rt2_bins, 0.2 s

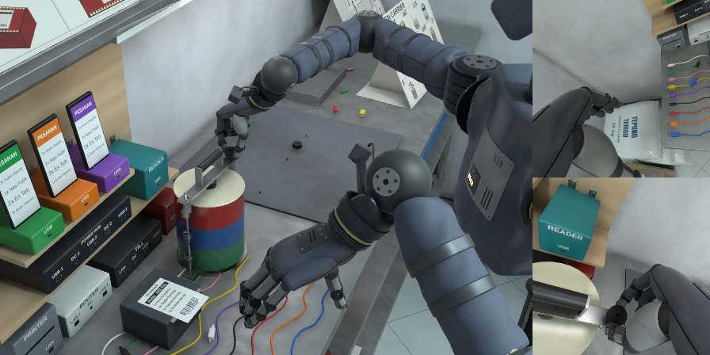R 536 -346 228, 8 13 -99, 67 -74 -4, 12, tips 17 28 124, 16 64 125, 7 45 62, -10 42 56, -22 41 51. L 476 271 374, 0 0 -100, -100 0 0, 96, tips 15 12 123, 21 -106 124, 4 -106 125, -13 -107 122, -28 -104 102. Base. Camera 575 861 973, -8 -82 -56, -100 8 2

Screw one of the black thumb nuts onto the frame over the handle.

0 128 127 128 128 130 105 255 129 125 129 128 132 129 128 128 128 128 128 128 128 128 128 128 128 128 128 128 128 0 128 128 128 128 128 128 128 128 128 128 128 128 128 128 128 128 128 128
